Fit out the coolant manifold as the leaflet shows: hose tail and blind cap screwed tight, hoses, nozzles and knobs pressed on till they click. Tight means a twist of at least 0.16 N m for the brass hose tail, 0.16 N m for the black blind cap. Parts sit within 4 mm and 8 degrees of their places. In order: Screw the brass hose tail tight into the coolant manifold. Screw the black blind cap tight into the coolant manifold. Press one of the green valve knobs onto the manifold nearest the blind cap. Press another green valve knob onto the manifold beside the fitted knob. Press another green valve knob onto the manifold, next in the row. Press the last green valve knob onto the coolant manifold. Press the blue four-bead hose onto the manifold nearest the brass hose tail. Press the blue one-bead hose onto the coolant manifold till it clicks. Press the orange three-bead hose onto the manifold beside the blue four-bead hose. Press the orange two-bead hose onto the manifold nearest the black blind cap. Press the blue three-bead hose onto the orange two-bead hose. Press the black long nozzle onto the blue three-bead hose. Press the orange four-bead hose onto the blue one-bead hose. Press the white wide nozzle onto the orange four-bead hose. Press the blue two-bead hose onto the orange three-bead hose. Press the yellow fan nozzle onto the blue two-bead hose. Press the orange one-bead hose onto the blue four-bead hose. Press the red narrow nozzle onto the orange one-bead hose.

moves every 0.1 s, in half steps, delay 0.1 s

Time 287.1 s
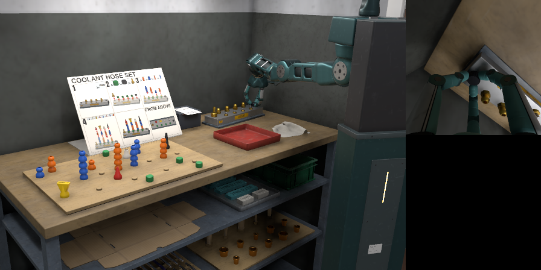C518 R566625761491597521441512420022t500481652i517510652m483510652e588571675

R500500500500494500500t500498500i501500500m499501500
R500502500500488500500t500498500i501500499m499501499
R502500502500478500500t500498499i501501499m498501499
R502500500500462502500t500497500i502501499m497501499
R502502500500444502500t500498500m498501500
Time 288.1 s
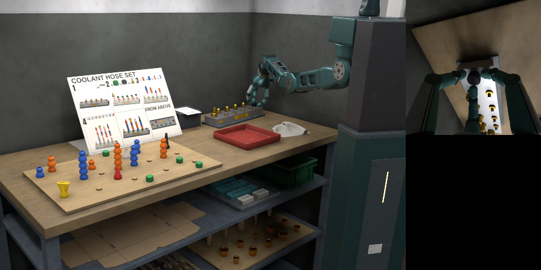C518 R566624761480597510505511401033t500475653i522513652m478512652e598583675

hold
hold
hold
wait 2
R500500498
R500502498
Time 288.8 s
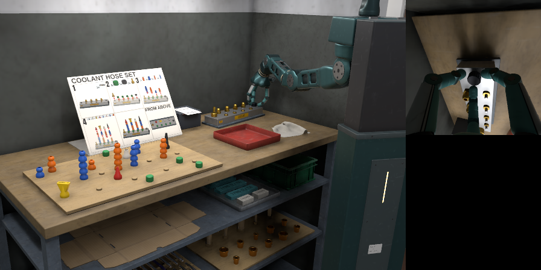C518 R566624761479597508516511402035t500474653i523513652m478513652e600580677

hold
hold
Rt500503500i498499500m502499500
R500500500500502502500t500505500i497498500m504498500
R500500500500504502500t500505500
R500500500500506500500t500505500i497498500m504498500
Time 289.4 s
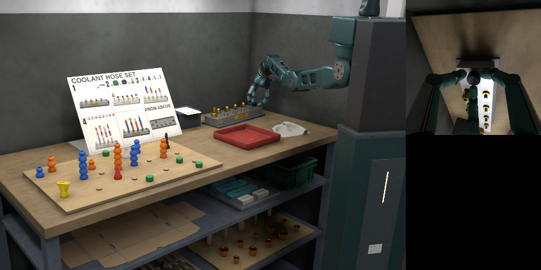C518 R566625761479597508515511402031t500477653i521512652m479512652e600581676

R500498500500506500500t500505500i497498501m504498500
R500498498500506500500t500501500i497498501m504498500
R500500498500514500500t500506497i494497497m506496497
R500500498500526500500t500517491i481489488m519489488
R498500498500544500500t500527484i470483478m530483478
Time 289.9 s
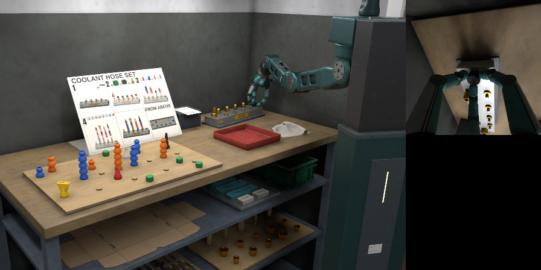C518 R566624761479597510508511401025t500480653i518511653m482510653e599583676

R498500498500560500500t500529483i468482476m533481475
R498498498500566500500
R498496498500566500500i470482478
R498496498500554498500
R498496498500540498500
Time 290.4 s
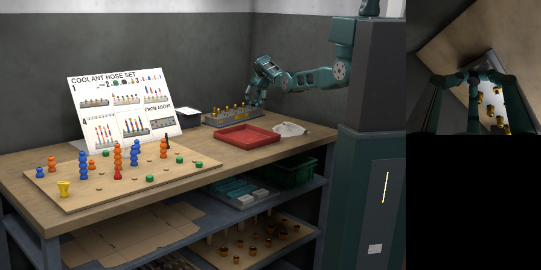C518 R566625761486597518460511409021t500482652i516509651m483510652e592581674

R500496498500522500500
hold
hold
R500496500500498500500t500521489i476486485m525485484
R500496500500496500500t500508497i491495496m509495496
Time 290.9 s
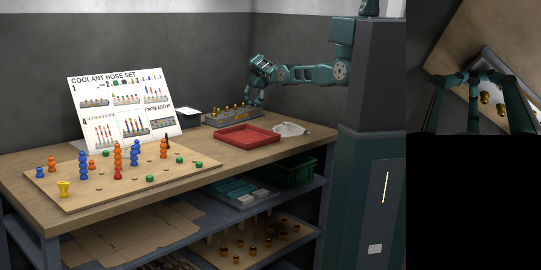C518 R566625761490597520444511418021t500482652i516509651m483510652e589574674

R500496500500496500500t500499500i501500500m499500500
R500498500502494500500t500499500
R500498500502484500500t500498499i501501499m499501499
R500500500500472500500t500498499i501500499m499501499
R502500500498454500500t500497500i502501500m497502500
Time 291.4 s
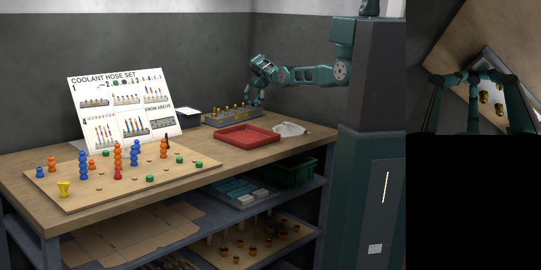C518 R566624761489597520449512415026t500479652i519511652m482511652e590577674

R502502500498440500500t500497500i502501500
R504502502500432502500
R502500502500432502500t500498500
R502500502500444502500i501501501
R502500502500460500500m499501500
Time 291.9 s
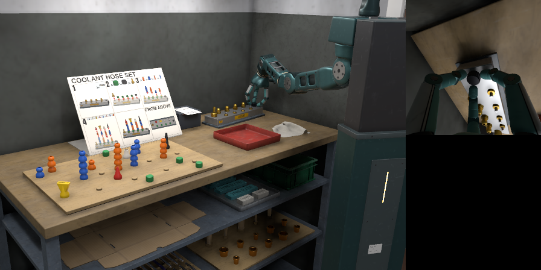C518 R566625760481597511497511401032t500476652i521512651m479512652e597583675

R502500502500478500500t500499500
hold
R500500500i501500500
hold
Rt500502500i498499500m501499500
R498500498500502500500t500504500i496498500m503498500
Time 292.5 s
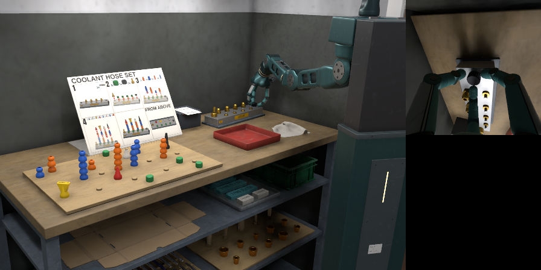C518 R566624761479597507516511402035t500474652i522513652m478513652e600580677

R498500498502504500500
R498500498502506500500t500504500i496498500m503498500
R500500498500506500500t500504500i496498500m503498500
R500500500500506502500t500504500i501500500m503498500
R500500500500506500500t500499500m503498501
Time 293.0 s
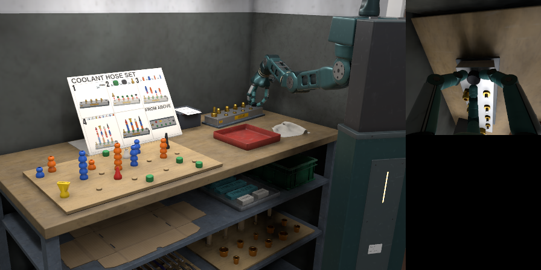C518 R566624761479597509513512401026t500479652i519511653m481511652e599582676

R500500500500514500500t500501500i498499499m501500500
R500500498500526500500t500511495i485491493m512493494
R500502498500544500500t500518492i477487488m520489488
R498502498498560500500t500520490i476486486m523487485
R498500498498568500500t500520490i476486485m524486485
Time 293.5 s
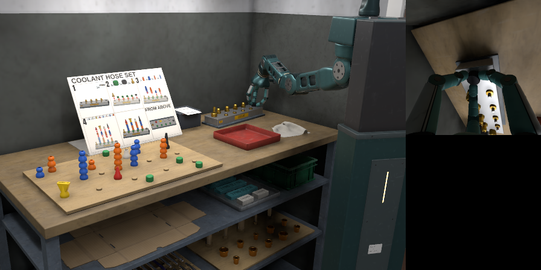C518 R566625761480597513493512401022t500480652i517510652m483510652e597584675

R496500498500566498500t500522488i473485482m526485482
R498500498500554498500t500525486i470483479m529483479
R498500498500540500500t500527484i467481476m531482476
R500500498500522500500
Rt500522488i473485482m525485482
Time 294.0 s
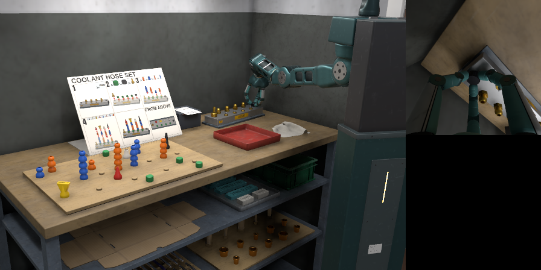C518 R565625760489597520446511417021t500481652i516509652m484509651e590576674

R500500500t500519490i476487485m522487485
Rt500522488i473485482m525485482
Rt500521489i474486483m524485484
Rt500515493i482490490m517490490
R500500500500498500500t500505498i493496497m506496497
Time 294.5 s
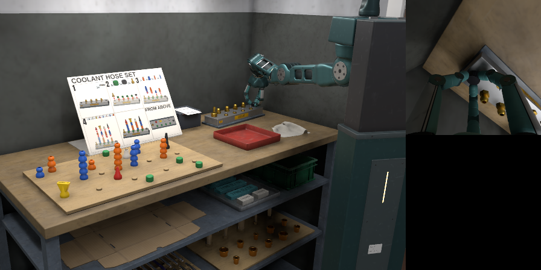C518 R565624760490597520443511419021t500481652i516509652m484509651e589574674

R500500500500496500500t500499500i501500500m499500500
R500500500500496500500t500499500
R500500500500494500500t500499500i501501500m499501500
R500500500500484500500t500498500i501501500m499501500
R500502500500472500500t500496500i503502500m497502500
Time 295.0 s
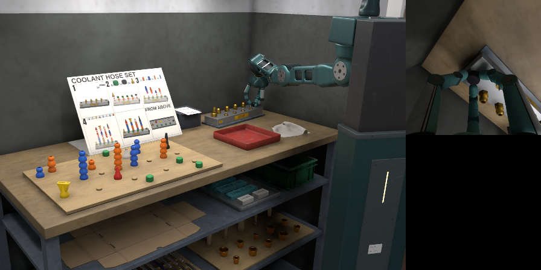C518 R565624760489597520447511416026t500478653i519511652m482510652e589575674

R502502502500454500500t500497499
R502500502500440500500
R504500502500432502500
R502500502500432502500
R502500502500444500500t500500501m499501500
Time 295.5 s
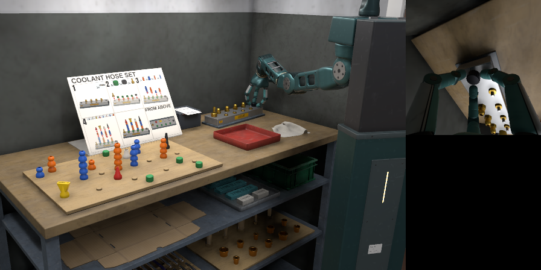C518 R565625760481597512491511401032t500475652i521512652m479512652e596583674

R502498502500460500500i501501500
R500498502500478500500
hold
Rt500499500
hold
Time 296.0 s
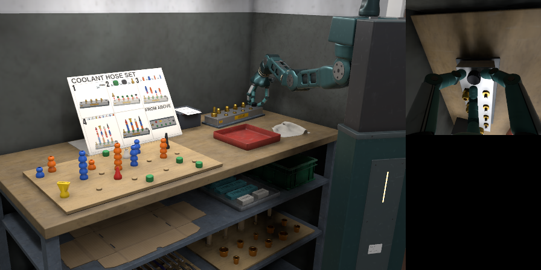C518 R566624761479597508516511402034t500475653i522513652m478513652e600580677

Rt500503500i498499500m502499500
R500502500500502500500t500505500i497498500m504498500
R502502500500504500500t500505500
R500502498500506500500t500505500i496498500m504498500
R500500498500506500500t500505500i496498500m504498500
R500500500500506500500t500500499i499499500m499500500
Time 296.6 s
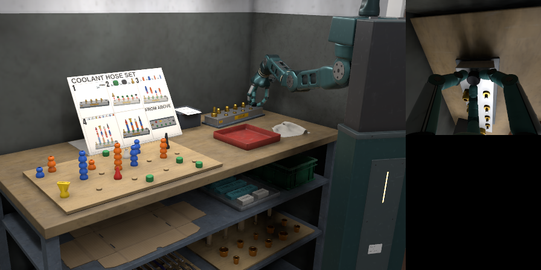C518 R566625761479597508513511401026t500479653i519511652m481511652e600581676

R500500500500506500500t500511495i488493494m512493494
R500500498500514500500t500522488i476486484m525486484
R498500498500526500500t500529483i467481475m534480474
R498500498500544500500i469482476m532481475
R498498498500558500500i470482478m532482476
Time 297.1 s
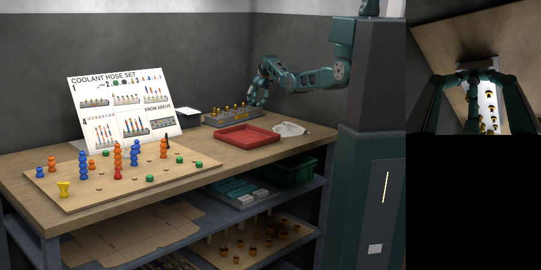C518 R566625761481597511498511401021t500481652i516509651m483510651e598583675

R498498498500564500500
R498498498500564500500
R498498498500554500500
R498498498500538498500
R500496498500520500500
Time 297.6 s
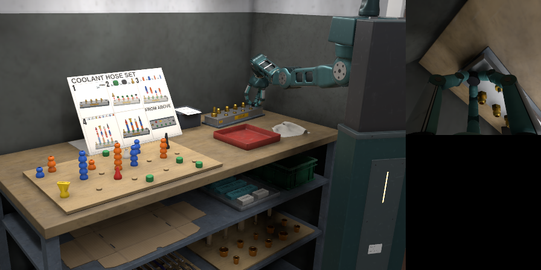C518 R566625761488597519449511415021t500482652i516509651m483510651e591577674

R500496500500508500500
hold
hold
R500498500502498500500t500521489i476486485m525485484
R500498500502496500500t500507497i491495496m509495496
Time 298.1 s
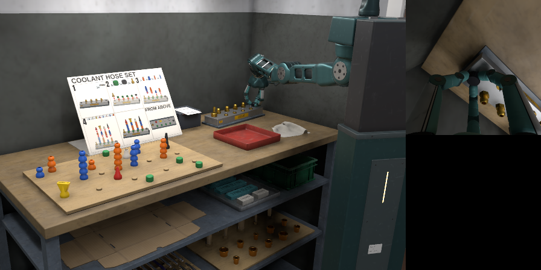C518 R566625761490598519444511418021t500482652i516509651m483510651e589573675

R500498500500496500500t500499500i500500501m499500500
R500498500500494500500t500499500i501500500
R500498500500484500500t500499499i501501499m499501499
R500500500500472500500t500498499i501501499m499501499
R502500500500456500500t500498499i502501499m498501499
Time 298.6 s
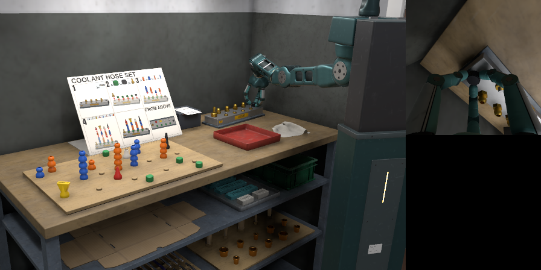C518 R566625761488598519452511413026t500479652i519511651m481511652e590576674

R502502500500442500500t500498500m498501500
R504502502500434500500
R502500504500434502500t500498501i501500501m498501501
R502500502500446502500i501501501
R502500502500460500500
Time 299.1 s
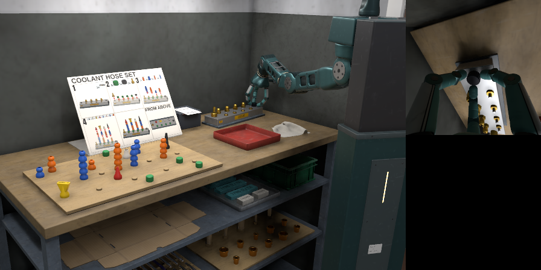C518 R566625761481598511502511401031t500476652i521512651m479512652e597583675

R500500500500478500500t500499500i501501501m499501501
Rt500499500
hold
hold
Rt500505500i496498500m505497500
R500500500498502500500
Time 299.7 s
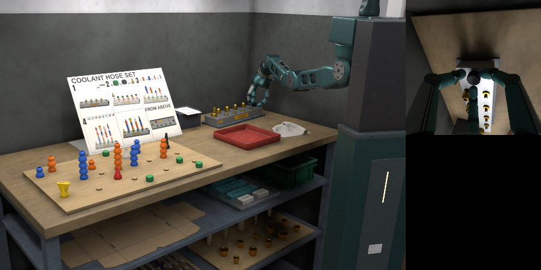C518 R566625761479598508515511402034t500474652i522512652m478513653e600581676

R500500500498504500500t500505500i496498500m505497500
R500500500500506500500t500505500i496498500m505497500
R500500500t500501500i499499500m502499499
R500500500500506500500t500511495i486492493m515491492
R500500500500514500500t500521488i474485482m527484481
